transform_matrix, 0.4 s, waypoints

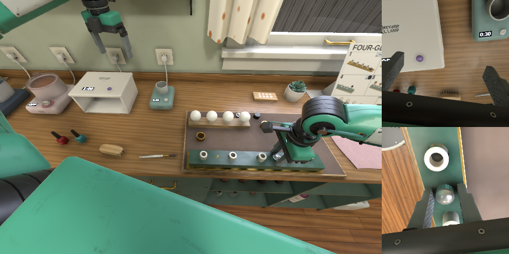R 424 -183 922, 1 0 -100, 96 29 1, 33. L 555 468 1119, 0 0 -100, 0 -100 0, 110. Base. Camera 126 25 1368, 58 20 -79, 32 -95 0
right matrix: -0.285 0.958 0.005 0.424 0.958 0.285 0.004 -0.183 0.003 0.006 -1.000 0.922; gripper: 0.033
left matrix: 1.000 0.000 -0.002 0.555 0.000 -1.000 -0.002 0.468 -0.002 0.002 -1.000 1.119; gripper: 0.110
base: 0.000 0.000 0.000

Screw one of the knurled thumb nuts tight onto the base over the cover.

right matrix: -0.953 0.301 0.004 0.424 0.301 0.953 -0.002 -0.183 -0.004 -0.001 -1.000 0.922
left matrix: 1.000 0.000 -0.003 0.555 0.000 -1.000 -0.001 0.468 -0.003 0.001 -1.000 1.119
